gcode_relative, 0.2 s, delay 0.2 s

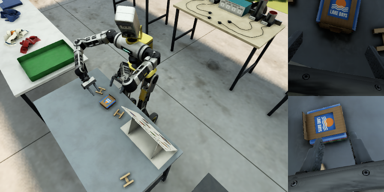R 437 -70 105, 2 72 -69, 100 -3 -1, 44. L 301 18 95, 60 -2 -80, -2 -100 0, 110. Base. Camera 902 823 1256, -47 -39 -79, -63 78 0

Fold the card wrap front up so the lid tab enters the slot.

T1 G91 G1 X0.2 Y-0.3 Z0.2 A-0.1 B-0.1 C0.1 S110.0
T2 G91 G1 X0.0 Y0.0 Z0.0 A0.0 B0.0 C0.0 S110.0
